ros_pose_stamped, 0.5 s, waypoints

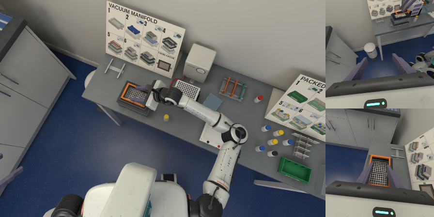R 546 38 143, 29 68 -68, 92 -40 -1, 52. L 220 531 244, 62 -36 -70, -50 -87 0, 95. Base. Camera 187 -85 1136, 27 -1 -96, -2 -100 0
right_pose: {position: {x: 0.5459, y: 0.0379, z: 0.1433}, orientation: {x: -0.767, y: -0.500, z: -0.334, w: 0.223}}
right_gripper: {position: 0.0524}
left_pose: {position: {x: 0.2198, y: 0.5315, z: 0.2438}, orientation: {x: 0.891, y: -0.239, z: 0.374, w: 0.101}}
left_gripper: {position: 0.0952}
base: {forward: 0.0000, left: 0.0000, turn_left: 0.000}

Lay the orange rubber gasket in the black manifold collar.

right_pose: {position: {x: 0.5489, y: 0.0399, z: 0.1332}, orientation: {x: -0.766, y: -0.499, z: -0.337, w: 0.222}}
right_gripper: {position: 0.0550}
left_pose: {position: {x: 0.2196, y: 0.5310, z: 0.2441}, orientation: {x: 0.890, y: -0.239, z: 0.374, w: 0.102}}
base: {forward: 0.0001, left: 0.0000, turn_left: 0.000}
